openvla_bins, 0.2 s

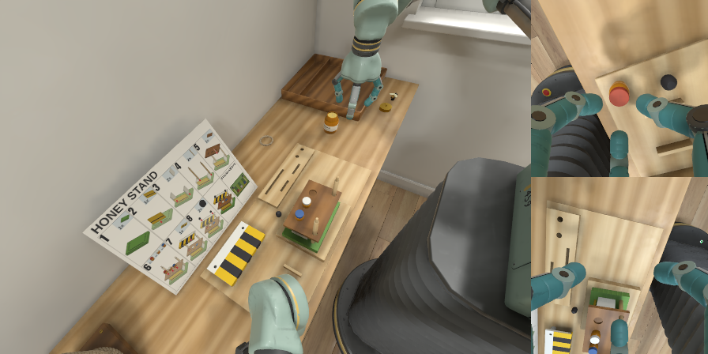R 241 -200 674, 10 59 80, 65 57 -50, 69, tips 0 -42 147, 37 22 146, -37 21 147. L 41 333 554, 10 59 80, -92 -25 30, 36, tips 0 26 147, 22 -13 147, -22 -13 146. Base. Camera 728, -10 -59 -80

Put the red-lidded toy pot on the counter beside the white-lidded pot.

128 128 128 128 128 128 125 128 128 128 128 128 128 128 128 128 128 128 128 128 128 128 64 128 128 128 128 128 128 128 128 128 128 128 128
